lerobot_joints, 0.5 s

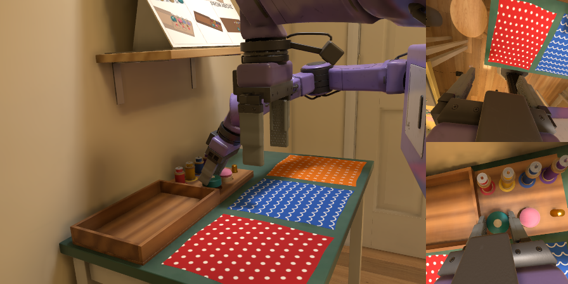R joints 89 30 83 99 -94 -94 112, 584 -82 56, 49 -8 -87, -16 -99 0, 50. L joints 156 66 49 128 -21 -115 82, 360 250 232, 0 0 -100, -17 -99 0, 94. Torso joints 651. Base. Camera 252 758 373, 34 -91 -24, -94 -34 -5
{"right_j1.pos": 89.1, "right_j2.pos": 29.8, "right_j3.pos": 83.2, "right_j4.pos": 98.8, "right_j5.pos": -94.0, "right_j6.pos": -93.6, "right_j7.pos": 111.5, "right_grip.pos": 53, "left_j1.pos": 156.5, "left_j2.pos": 66.4, "left_j3.pos": 49.0, "left_j4.pos": 128.3, "left_j5.pos": -20.7, "left_j6.pos": -114.9, "left_j7.pos": 82.4, "left_grip.pos": 100, "t1.pos": 650.5, "forward.pos": 0.0, "left.pos": 0.0, "turn_left.pos": 0.0}

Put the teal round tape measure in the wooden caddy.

{"right_j1.pos": 88.8, "right_j2.pos": 29.8, "right_j3.pos": 83.8, "right_j4.pos": 98.8, "right_j5.pos": -93.9, "right_j6.pos": -94.1, "right_j7.pos": 111.5, "right_grip.pos": 49, "left_j1.pos": 156.8, "left_j2.pos": 66.2, "left_j3.pos": 49.1, "left_j4.pos": 128.0, "left_j5.pos": -20.1, "left_j6.pos": -115.4, "left_j7.pos": 82.5, "left_grip.pos": 100, "t1.pos": 647.3, "forward.pos": -0.2, "left.pos": 0.0, "turn_left.pos": 0.0}
